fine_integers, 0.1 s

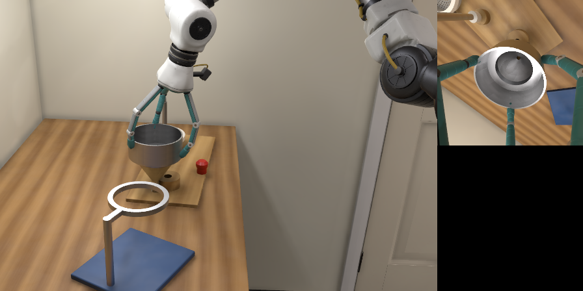R 376 -622 146, 18 -23 -96, 39 91 -15, 120, tips 0 -65 199, 58 34 200, -57 34 200. Base. Camera 849 322 617, -51 -75 -41, -84 55 5
37621,-62241,14560,5633,28526,-2851,11975,0,-6535,19939,5805,3409,19956,-5661,3424,19959,0,0,0

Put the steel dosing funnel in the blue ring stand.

37628,-62174,17618,5634,28513,-2861,10527,0,-4547,19921,2852,1609,19845,-2880,1637,19860,4,2,1
